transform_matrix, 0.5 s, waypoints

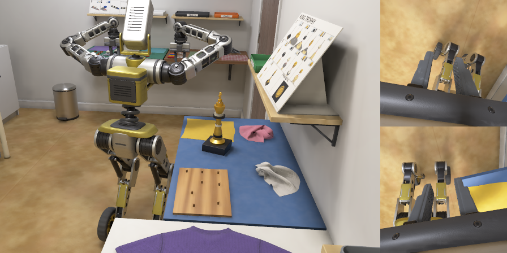R 332 -143 272, 0 0 -100, 20 -98 0, 33. L 344 277 271, 0 0 -100, 19 -98 0, 32. Base. Camera -1556 -733 751, 88 24 -41, 27 -96 2
right matrix: 0.981 0.195 -0.005 0.332 0.195 -0.981 -0.002 -0.143 -0.005 0.001 -1.000 0.272; gripper: 0.033
left matrix: 0.982 0.189 0.002 0.344 0.189 -0.982 0.000 0.277 0.002 0.000 -1.000 0.271; gripper: 0.032
base: 0.000 0.000 0.000

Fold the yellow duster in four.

right matrix: 0.981 0.195 -0.005 0.331 0.195 -0.981 -0.002 -0.144 -0.005 0.001 -1.000 0.272
left matrix: 0.982 0.190 0.003 0.344 0.190 -0.982 0.000 0.277 0.003 0.000 -1.000 0.271
base: 0.004 0.000 -0.249
